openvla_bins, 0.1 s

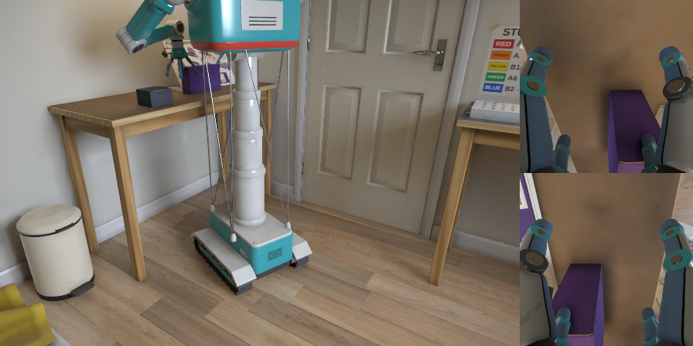R -178 -609 2034, -5 95 32, 10 32 -94, 126, tips 0 -73 123, 73 0 123, 0 73 123, -74 0 123. L -394 -504 1785, 5 89 46, -99 11 -9, 126, tips 0 73 123, 73 0 123, 0 -73 123, -73 0 123. Base. Camera 1133, 0 -92 -38

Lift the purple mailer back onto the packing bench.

134 130 124 128 128 128 254 128 128 128 128 128 128 128 128 128 128 128 128 133 130 124 128 128 128 255 128 128 128 128 128 128 128 128 128 129 128 127 128 128 128
